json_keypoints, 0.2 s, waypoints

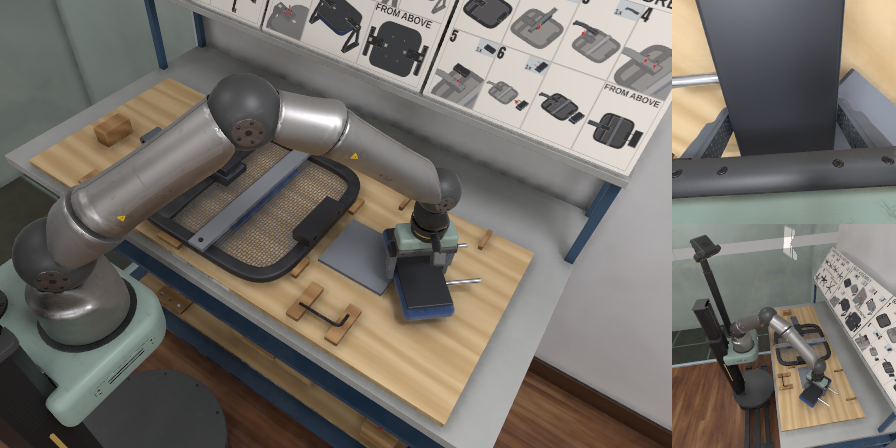R 483 -430 800, 0 0 -100, -66 75 0, 100. Base. Camera -154 -607 1628, 58 34 -74, 55 -83 5
{"arm": {"points": [482.7, -429.8, 919.8, 522.6, -474.5, 799.9, 443.2, -385.1, 799.7]}, "base": [0.0, 0.0, 0.000]}

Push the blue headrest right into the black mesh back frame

{"arm": {"points": [482.5, -419.9, 921.8, 525.2, -446.2, 801.8, 440.3, -393.4, 801.7]}, "base": [0.0, 0.1, 0.000]}
